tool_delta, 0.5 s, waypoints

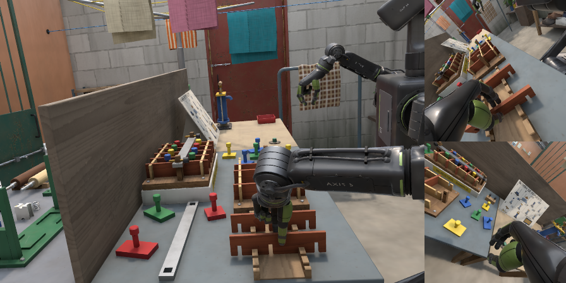R 388 221 1447, 0 100 0, -97 0 26, 15, tips 15 32 124, 24 62 126, 6 62 126, -10 40 66, -22 39 60. L 113 385 676, 0 100 5, -7 6 -100, 16, tips 15 -31 125, 24 -62 125, 7 -62 125, -10 -40 66, -22 -39 60. Base. Camera 436, -2 24 97, 100 9 0

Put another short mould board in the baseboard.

R500500500500500500501t500500500i500500500r500500500l500500500 L500499500500500500489t500495500i500507500m500505500r500500500l500500500 B500500500
